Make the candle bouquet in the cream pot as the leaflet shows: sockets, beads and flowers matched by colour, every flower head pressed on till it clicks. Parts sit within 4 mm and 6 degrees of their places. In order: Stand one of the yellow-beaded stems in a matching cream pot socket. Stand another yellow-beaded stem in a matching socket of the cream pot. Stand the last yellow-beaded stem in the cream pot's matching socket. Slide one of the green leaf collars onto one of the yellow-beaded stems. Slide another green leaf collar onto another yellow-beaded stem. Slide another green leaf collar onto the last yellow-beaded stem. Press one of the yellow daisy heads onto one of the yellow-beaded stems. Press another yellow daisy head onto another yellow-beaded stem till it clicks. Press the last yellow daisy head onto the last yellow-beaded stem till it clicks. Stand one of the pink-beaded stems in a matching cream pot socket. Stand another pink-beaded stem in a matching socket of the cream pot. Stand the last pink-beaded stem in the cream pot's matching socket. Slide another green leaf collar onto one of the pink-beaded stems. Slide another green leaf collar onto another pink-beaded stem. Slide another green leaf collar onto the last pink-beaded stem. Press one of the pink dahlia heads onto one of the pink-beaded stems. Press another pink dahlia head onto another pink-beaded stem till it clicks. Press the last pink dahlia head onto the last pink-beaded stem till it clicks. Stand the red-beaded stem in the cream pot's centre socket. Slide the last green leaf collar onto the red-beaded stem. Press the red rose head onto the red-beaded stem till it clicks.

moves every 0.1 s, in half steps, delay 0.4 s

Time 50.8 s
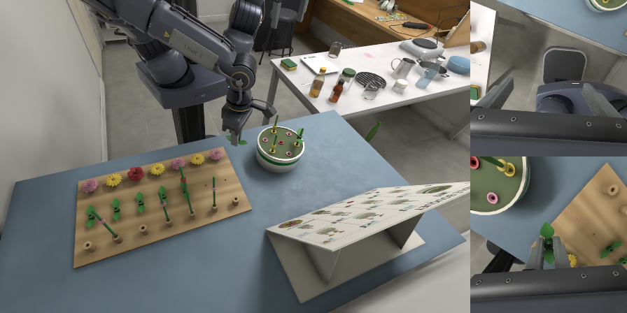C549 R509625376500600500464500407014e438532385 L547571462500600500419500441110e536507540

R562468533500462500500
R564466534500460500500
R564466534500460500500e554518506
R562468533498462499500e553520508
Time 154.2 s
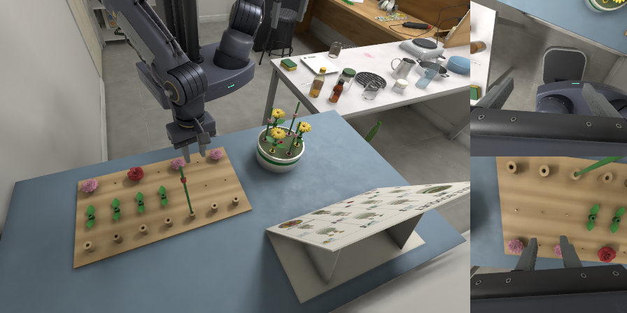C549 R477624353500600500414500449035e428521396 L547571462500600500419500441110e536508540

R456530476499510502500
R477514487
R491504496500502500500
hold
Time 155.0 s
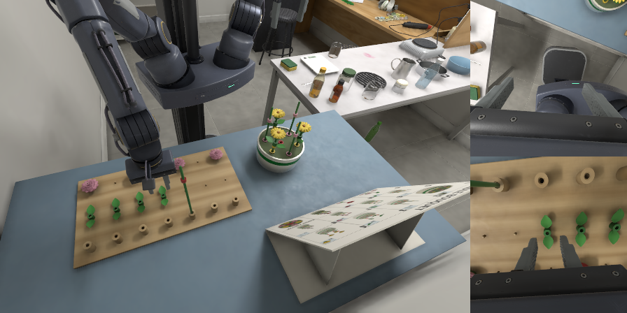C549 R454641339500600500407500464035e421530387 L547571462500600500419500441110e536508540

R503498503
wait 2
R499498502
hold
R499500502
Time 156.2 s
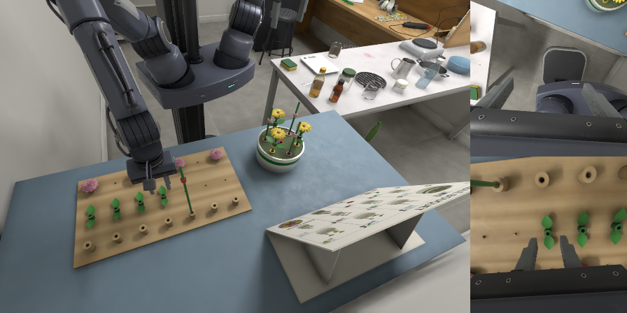C549 R454643339500600500407500464035e422530387 L547571462500600500419500441110e536508540

R499514502
hold
hold
R500498500
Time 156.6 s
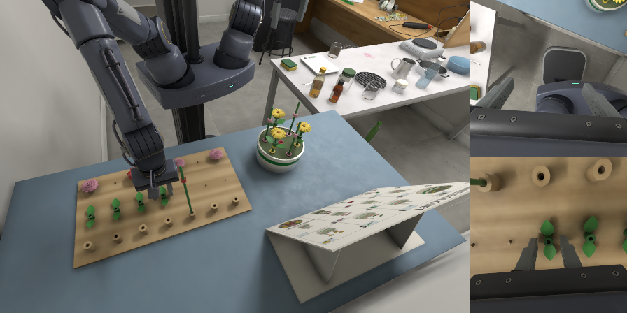C549 R454651339500600500407500464035e423535383 L547571462500600500419500441110e536508540

hold
hold
hold
hold
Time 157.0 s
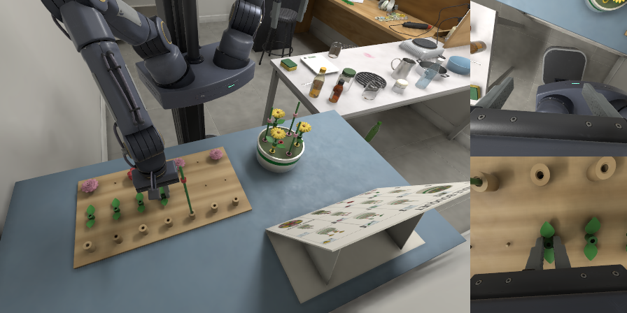C549 R454653340500600500407500464014e423536383 L547571462500600500419500441110e536508540

R499484502
R503466503
R515440510500494500500
R529426520502490501500
R554426532500488500500
R576438543500488500500
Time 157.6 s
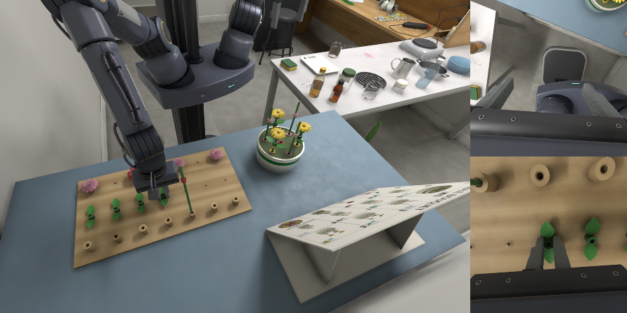C549 R454652339500600500407500464014e423535383 L547571462500600500419500441110e536508540

R584448548502488501500
R590448550502486501500
R590450550500486500500
R588450550500488500500e529488514
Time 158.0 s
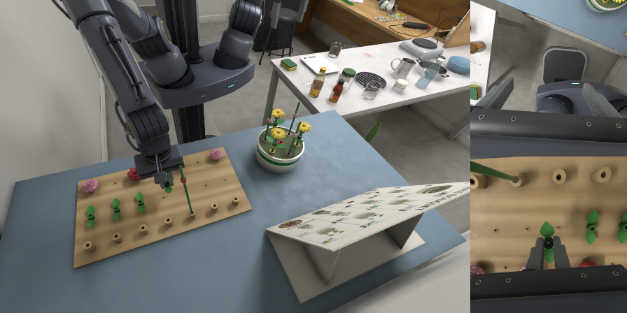C549 R461638343501600500409500458014e424527389 L547571462500600500419500441110e536508540

R586450549500490500500e529492509
R589450548500488500500
R587452547500486500500
R588450550501488498500
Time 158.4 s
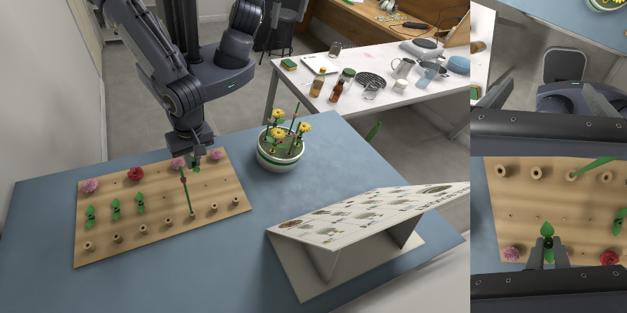C549 R480627353500600500414500450014e431522394 L547571462500600500419500441110e536508539

R590448550501488498500
R587452547500488500500
R587452547500488500500
R588450550500488500500
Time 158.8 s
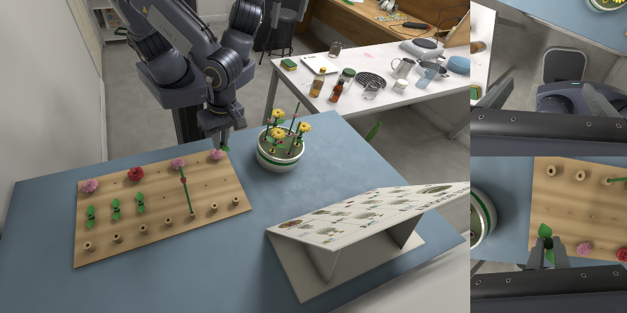C549 R498617363500600500418500442014e438520396 L547571462500600500419500441110e536508540

R588450550500488500500
R584452548500488500500
R588450550501486498500
R583454545499488497500
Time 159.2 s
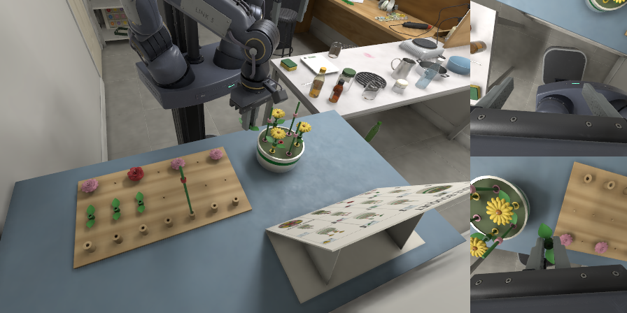C549 R518606374500600500424500435014e449520398 L547571462500600500419500441110e536508540

R573464539498490499500
R558478533500490500500
R535500520500492500500
R513518510e514514492
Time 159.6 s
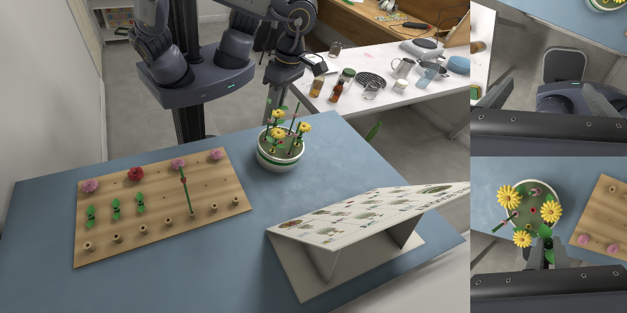C549 R537595384500600500430500428014e462522402 L547571462500600500419500441110e536508540

R501516503501498498500e504510491
R498506499501498498500e500504496
R497498501
hold
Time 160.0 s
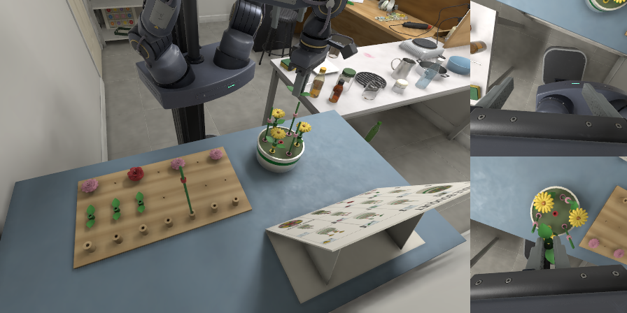C549 R550591391499600500435500424014e473526405 L547571462500600500419500441110e536508540

R499500504500502500500
R505504509500508500500
R514510518500514500500
R518518526500520500500
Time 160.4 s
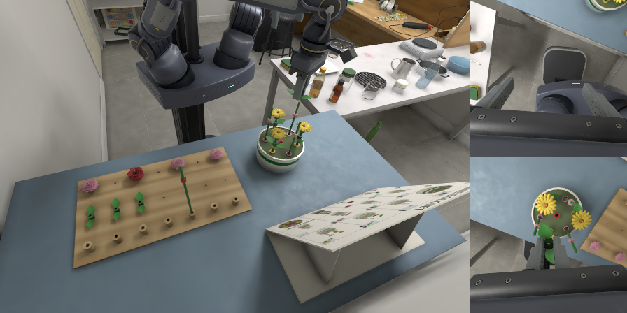C549 R550593391500600500436500423014e473527404 L547571462500600500419500441110e536508540

R518524526500522500500
R512526518
R503524508
R497526501
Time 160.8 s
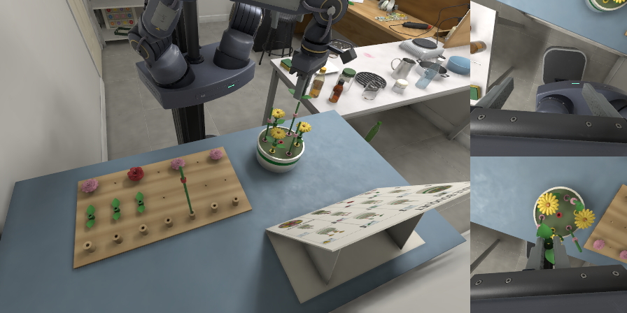C549 R552594393500600500432500426014e475527405 L547571462500600500419500441110e536508540

R496526499
R496534500
R497542501
R498540499
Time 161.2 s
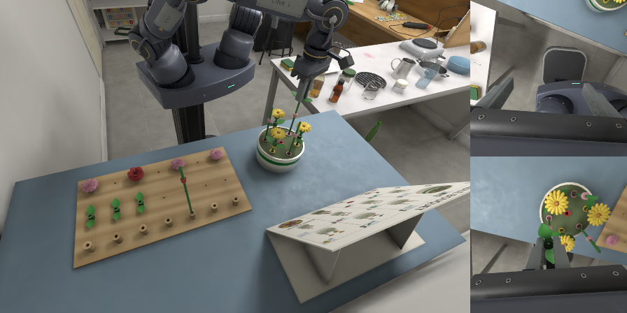C549 R555600397500600500426500433014e478529407 L547571462500600500419500441110e536508540

R497532501
R497516501
hold
hold
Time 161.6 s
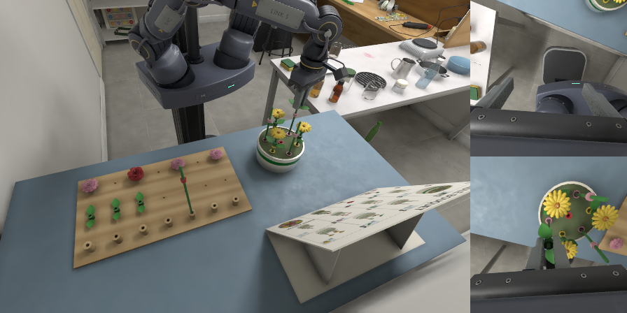C549 R555607397500600500425500433014e479531405 L547571462500600500419500441110e536508540

R497498501500502500500
hold
R497498501500500500518
hold
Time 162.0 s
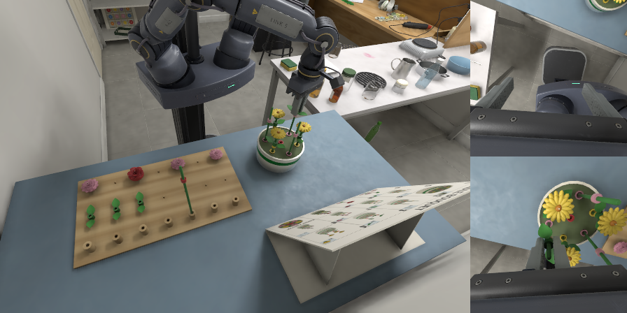C549 R555612397500600500426500433014e480532405 L547571462500600500419500441110e536508540

hold
hold
hold
hold
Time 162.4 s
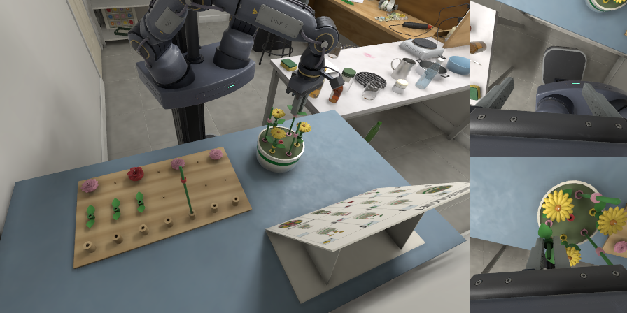C549 R555612397500600500425500434014e480532405 L547571462500600500419500441110e536508540

R497490501
R497476501
R499460502
R499448502
R496436500
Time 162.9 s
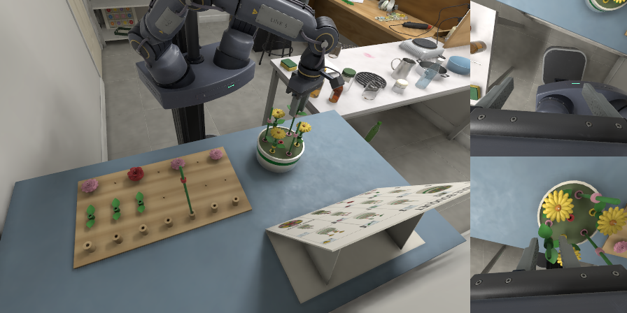C549 R555612397500600500425500434032e480532405 L547571462500600500419500441110e536508540

R493426497498504499500
R480422490498506499500e478480502
R460432480500508500500
R438464467502510501503
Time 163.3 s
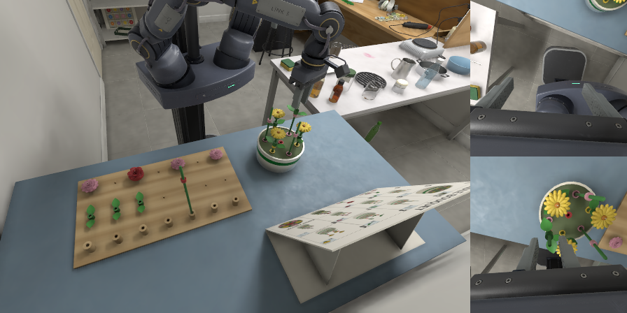C549 R555603397500600500425500434032e479530406 L547571462500600500419500441110e536508540

R418500457500510500500
R409528453500508500500
R405538452500506500500
R405544452500506500500
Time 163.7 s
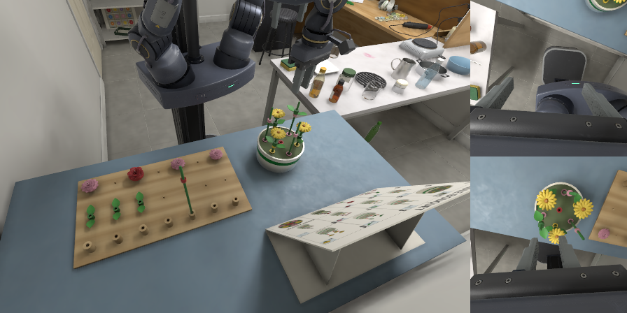C549 R549588394500600500422500437032e473525407 L547571462500600500419500441110e536508540

R407544453500508500500
R407544453500508500500
R407544453500506500500
R407544453500506500500
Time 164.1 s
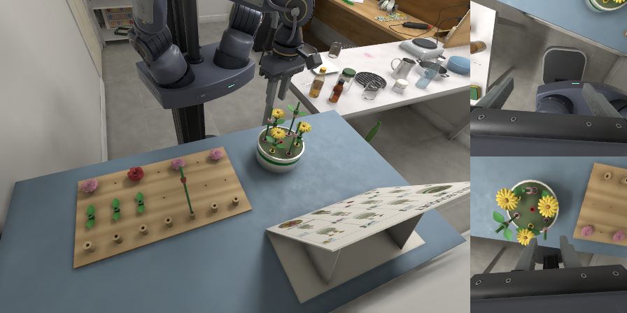C549 R530594383500600500419500442035e458519403 L547571462500600500419500441110e536508540

R409544453500508500500
R407544453499508502500
R407544453499506502500e456508487
R409544453500506500500
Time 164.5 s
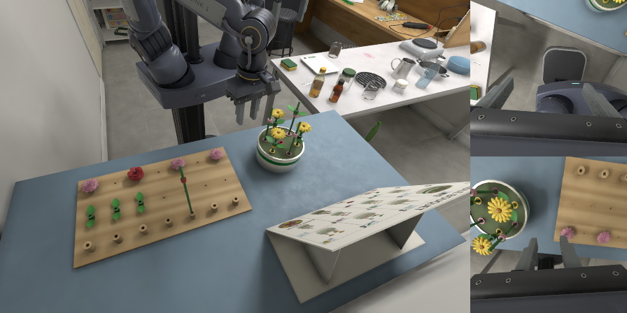C549 R511604373501600500416500446035e445517401 L547571462500600500419500441110e536508540

R409544453500508500500
R409544452500508500500
R409544453500506500500
R409544453500506500500
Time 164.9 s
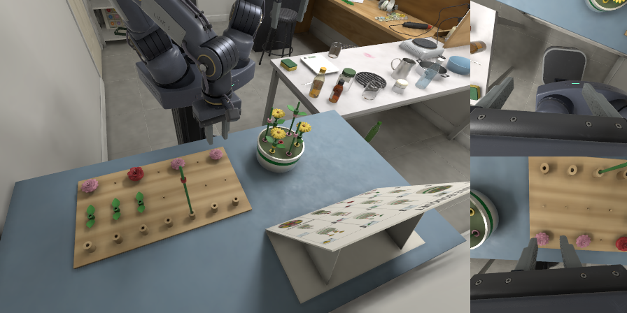C549 R491614362500600500413500451035e435517400 L547571462500600500419500441110e536508540

R411544454500508500500
R409544453499508502500
R409544453499508502500
R411542454498506499500
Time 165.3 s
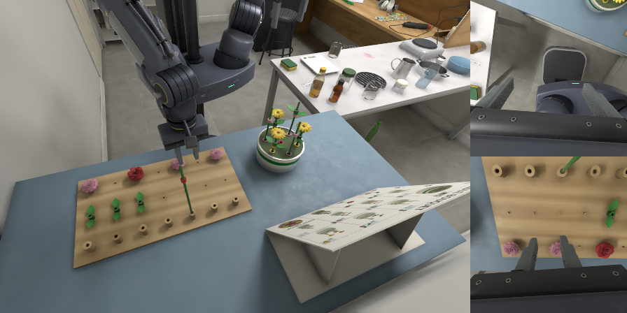C549 R472624352500600500411501455035e427520397 L547571462500600500419500441110e536508540

R416540456498506499500
R427536463500506500500
R450524474
R473512487
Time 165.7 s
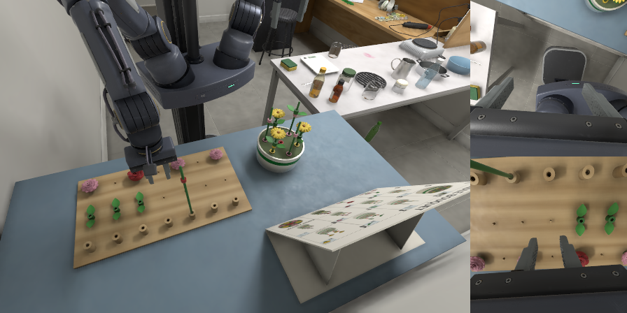C549 R453634341500600501408500461035e421525392 L547571462500600500419500441110e536508540

R490502498497502501500
hold
hold
hold
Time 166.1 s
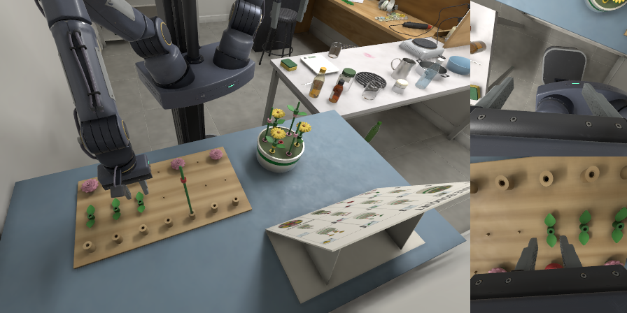C549 R439641334501600501407501463035e416531388 L547571462500600500419500441110e536508540

R502510501
R502522501
R501538503e497524481
R499546502
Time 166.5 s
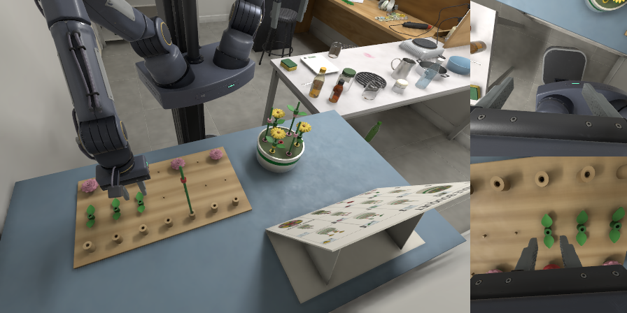C549 R439641333500600500407500464035e416531388 L547571462500600500419500441110e536508540

R499540502
R499526502500500500465
R499512502
R499504502
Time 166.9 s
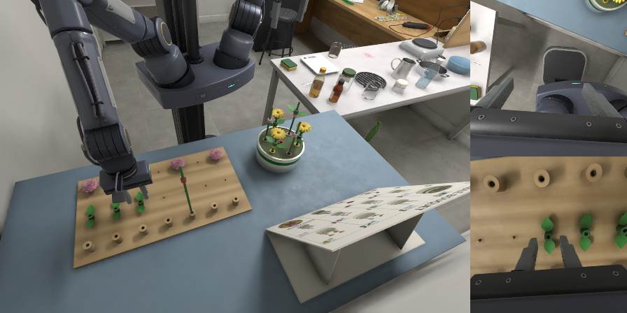C549 R439647333500600500407500464035e416533386 L547571462500600500419500441110e536507539

hold
hold
hold
hold
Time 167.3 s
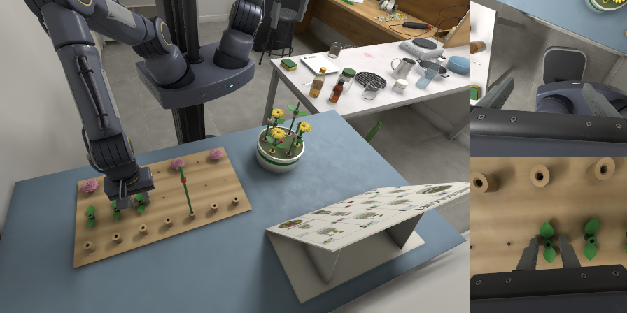C549 R439653333500600500407500464025e416537383 L547571462500600500419500441110e536507540

hold
R501484503
R503466503500504500500
R514442508500518500500
R530428516500530500500
R558430527500536500500
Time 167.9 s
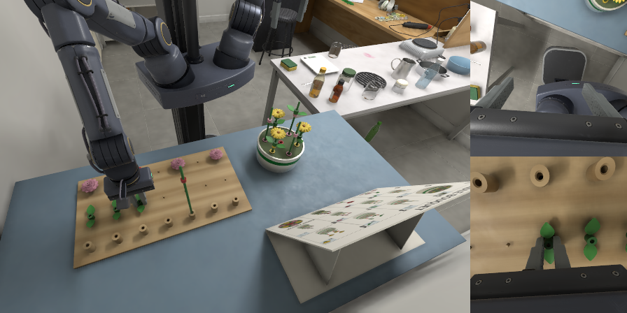C549 R439653333500600500407500464014e416538383 L547571462500600500419500441110e536507540

R582446537500536500500
R594454541500536500500
R597456542500538500500
R597456542500538500500
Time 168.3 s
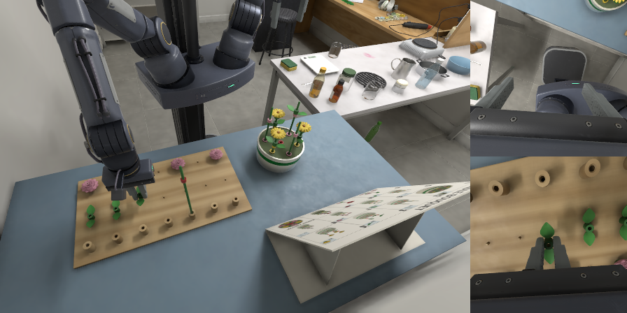C549 R442642335500600500403500476014e418531388 L547571462500600500419500441110e536507540

R595456542500538500500
R595456542500538500500
R595456542501538498500e539488515
R595458542501538498500e540492513
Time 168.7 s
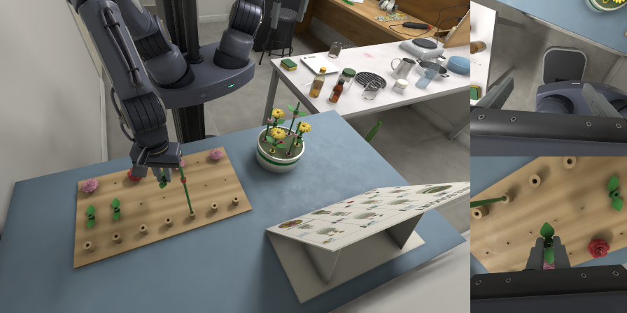C549 R461631343500600500400500503014e427523393 L547571462500600500419500441110e536507539

R594458541500536500500e545494516
R599456543500538500500
R597456542500538500500
R594458541500536500500
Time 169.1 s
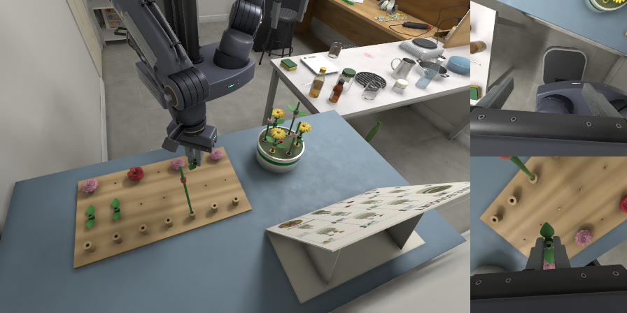C549 R482622352500600500405500531014e437519398 L547571462500600500419500441110e536507539

R595458542501538498500
R597456542501538498500
R594456541498536499500
R595458544498538499500
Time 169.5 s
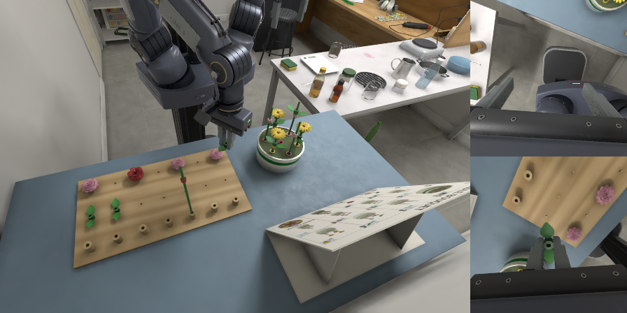C549 R503613360499600500417500556014e447518402 L547571462500600500419500441110e536508540

R594460541500538500500
R592458540500536500500
R584462537500532500500
R560472528501524498500
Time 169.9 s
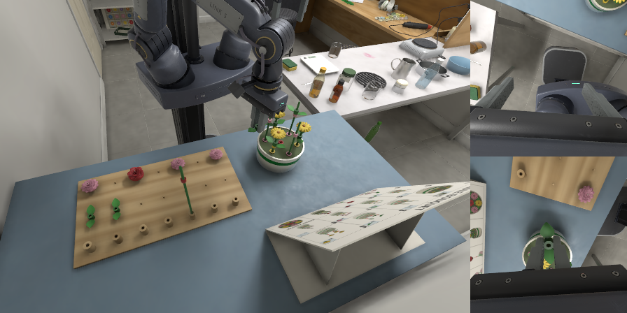C549 R524604369500600500436500577014e460518406 L547571462500600500419500441110e536508540

R538482517501516498500
R515490506
R503496503498502499500
hold
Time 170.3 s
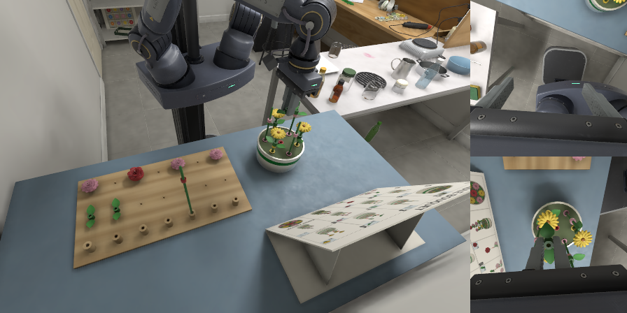C549 R543595378499600500458500591014e474522411 L547571462500600500419500441110e536508540

R497498501500500500500
hold
hold
hold
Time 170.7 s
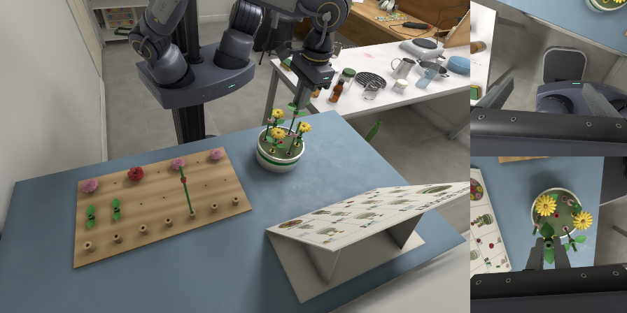C549 R549593380500600500465500594014e478524413 L547571462500600500419500441110e536508540

hold
R496500500
R494500500
hold
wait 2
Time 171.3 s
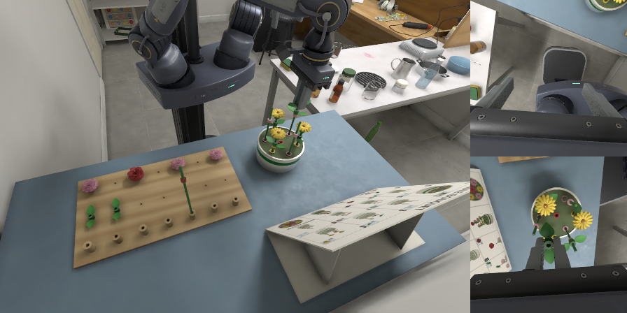C549 R549593380500600500465500594014e478524413 L547571462500600500419500441110e536508540

R503504488
R507512477
R510520469
R509524471
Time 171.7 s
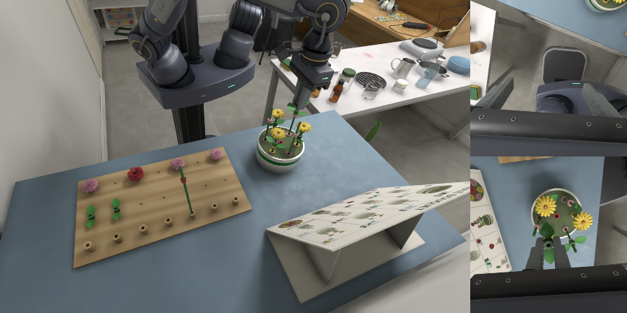C549 R548593380500600500465500594014e478524413 L547571462500600500419500441110e536508540

R505526481
R500524494e503512486
R498524499
R497526501
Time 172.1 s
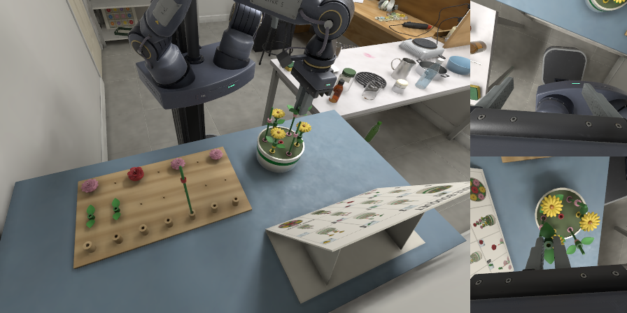C549 R550596376500600500465500594014e481528411 L547571462500600500419500441110e536508540

R499536502
R497542501
R497540501
R497530501
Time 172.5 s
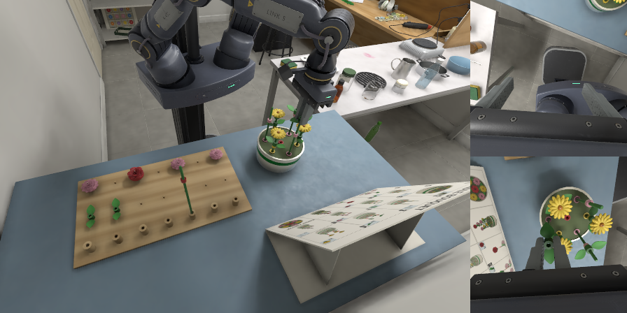C549 R551601373500600500465500594014e482531408 L547571462500600500419500441110e536508540

R497516501
hold
hold
R497498501500500500518
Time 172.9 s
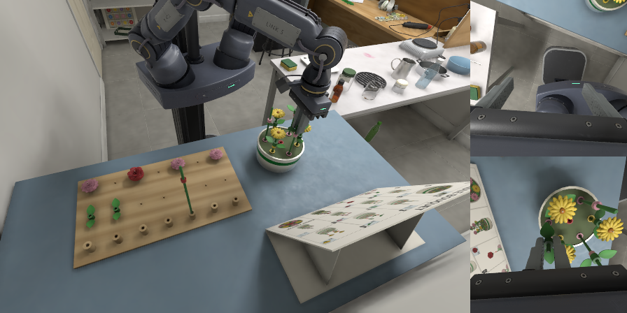C549 R551610373500600500465500594014e483533407 L547571462500600500419500441110e536508540

hold
hold
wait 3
R499496502
R497484501
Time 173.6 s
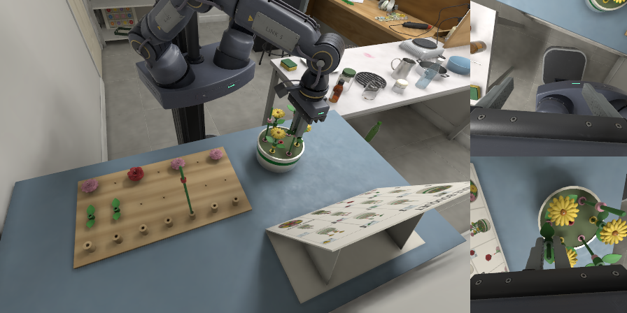C549 R551612373500600500465500594014e483533407 L547571462500600500419500441110e536508540

R497470501
R497454501
R497444501500498500500
R497432501500492500500
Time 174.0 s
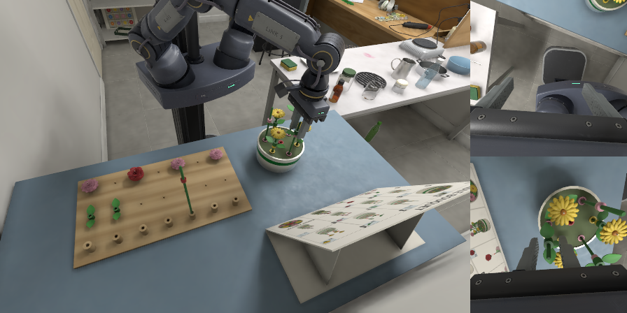C549 R551612373500600500465500594032e483533407 L547571462500600500419500441110e536508540

R494430504500484500500
R483448511500478500500
R467476517500474500503
R446512522500472500500
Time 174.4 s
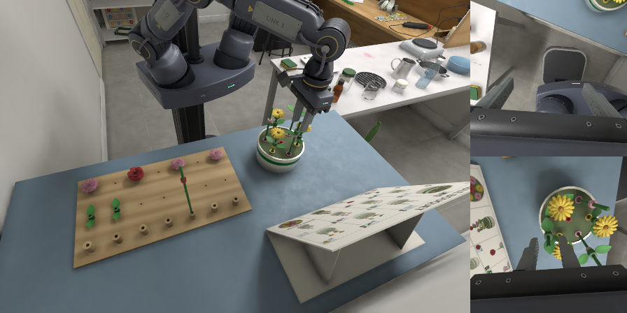C549 R551603373500600500464500593032e482531408 L547571462500600500419500441110e536508540

R427540521500470500500
R411548504500468500500
R404542482500468500500
R404536466500470500500
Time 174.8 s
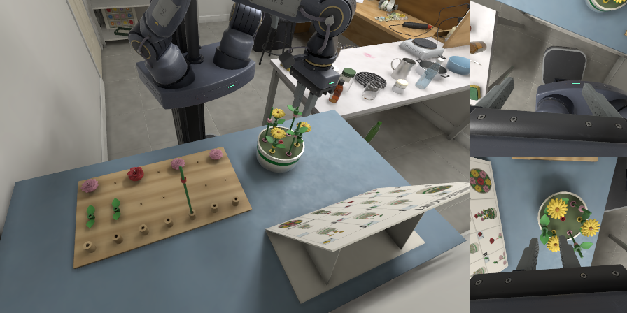C549 R548593375500600500451500587032e478526410 L547571462500600500419500441110e536508540

R400536459502470501500e433490474
R401534457500470500500e435496474
R400532459500470500500
R402532459500470500500
